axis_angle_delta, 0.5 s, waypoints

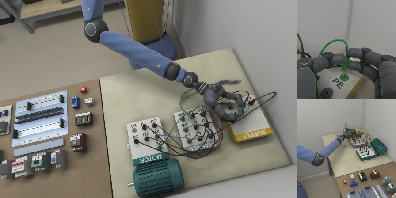R 1084 94 107, 85 52 -4, 52 -85 7, 2, tips 0 -13 158, 15 11 160, -15 12 160. Camera 1202 -289 846, -40 4 -92, 31 95 -9

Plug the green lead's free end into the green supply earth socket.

position: 0.3 0.1 -1.0; rotation: -0.90 -0.44 0.01 2.6; gripper: 0.0; thumb: 0.0 1.3 -0.8; index: 0.0 -1.1 -0.6; middle: 0.0 -1.2 -0.6
